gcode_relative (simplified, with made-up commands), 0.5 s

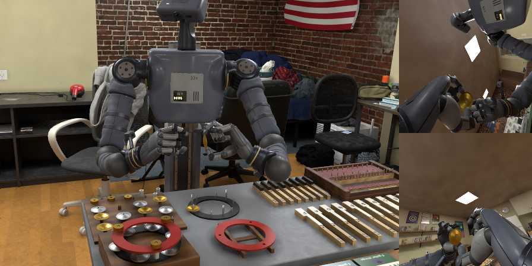R 553 -21 248, -1 100 -5, 56 4 82, 34, tips 15 13 110, 15 80 110, 6 43 74, -10 41 64, -22 40 58. L 554 20 249, 7 -99 -8, 57 10 -82, 22, tips 16 -21 106, 17 -72 108, 6 -45 65, -10 -42 58, -21 -41 53. Base. Camera 1655 -98 584, -96 9 -27, 9 100 3

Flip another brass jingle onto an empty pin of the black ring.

T1 G91 G1 X-2.3 Y-47.6 Z-7.0 A-16.7 B-8.6 C2.6 S33.9
T1 M100 (ring) 0.0 -1.0 0.4
T1 M100 (little) 1.0 -1.1 1.1
T2 G91 G1 X-9.4 Y45.0 Z-8.1 A15.2 B8.8 C0.3 S6.9
